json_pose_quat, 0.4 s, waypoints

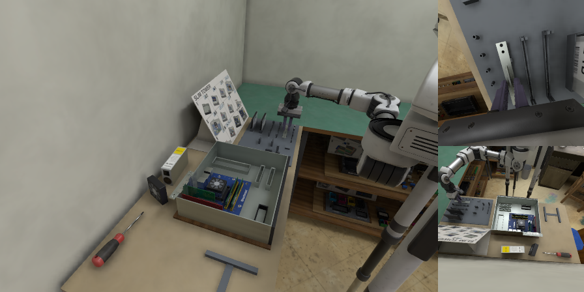R 686 -341 25, 0 0 -100, 93 38 0, 13. Base. Camera 228 666 623, 56 -61 -56, -73 -68 0
{"arm": {"position": [0.686, -0.341, 0.025], "rotation": [0.000, 0.559, 0.829, -0.001], "gripper": 0.013}, "base": [0.000, 0.000, 0.000]}

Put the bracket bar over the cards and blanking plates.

{"arm": {"gripper": 0.000}}
